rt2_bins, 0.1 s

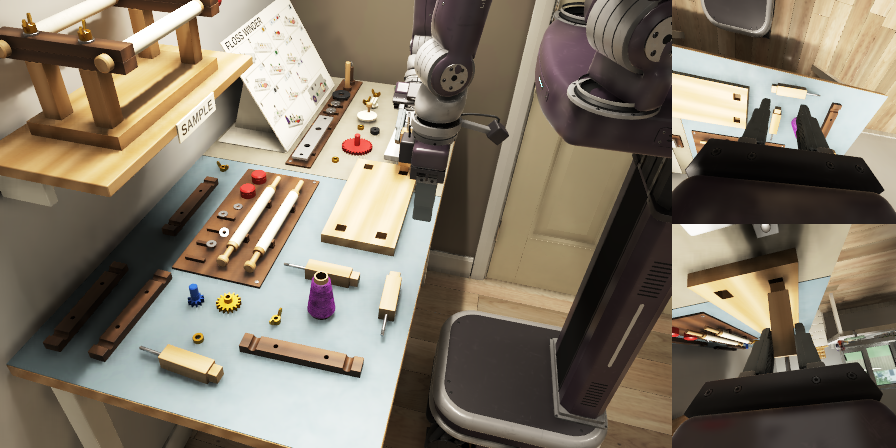R 385 -50 102, 2 74 -68, -100 3 1, 31. L 309 321 201, 0 0 -100, -1 100 0, 38. Base. Camera 278 1011 700, 19 -76 -63, -97 -25 1

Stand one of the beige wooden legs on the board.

0 128 129 126 130 127 128 255 128 128 128 128 128 128 151 128 128 128
